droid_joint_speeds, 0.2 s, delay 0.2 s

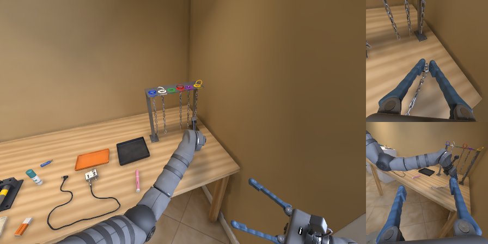R joints -21 38 0 133 112 -50 113, 381 -121 219, 45 88 -12, 86 -39 33, 124. L joints 34 -8 -18 74 147 72 1, 765 69 110, 77 -2 -64, -2 -100 0, 11. Camera 106 17 702, 79 16 -59, 20 -98 0

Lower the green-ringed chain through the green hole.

[0.00, 0.00, 0.00, 0.00, 0.00, 0.00, 0.00, 0.00, 0.23, 0.08, -0.11, 0.43, -0.20, 0.64, -0.21, 1.00]
